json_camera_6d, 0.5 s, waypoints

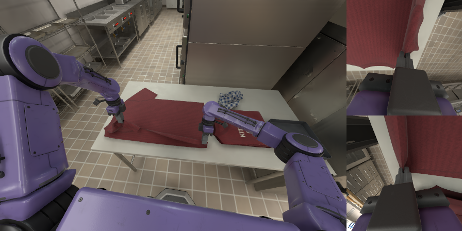R 184 154 690, -5 89 44, 9 -44 89, 4. L -307 29 680, -2 76 65, -10 65 -76, 4. Base. Head 8 52. Camera 686, 0 -62 -79
{"right": {"position": [0.184, 0.154, 0.690], "rotation": [-0.995, -0.082, 0.061, 0.091, -0.439, 0.894], "gripper": 0.004}, "left": {"position": [-0.307, 0.029, 0.680], "rotation": [0.994, 0.081, -0.067, -0.104, 0.646, -0.757], "gripper": 0.004}, "base": [0.000, 0.000, 0.000], "head": [0.140, 0.907]}

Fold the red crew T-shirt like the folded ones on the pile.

{"right": {"position": [0.186, 0.150, 0.711], "rotation": [-0.995, -0.078, 0.060, 0.082, -0.314, 0.946], "gripper": 0.004}, "left": {"position": [-0.300, 0.010, 0.751], "rotation": [0.994, 0.080, -0.068, -0.102, 0.600, -0.794], "gripper": 0.004}, "base": [0.000, 0.000, 0.000], "head": [0.141, 0.908]}
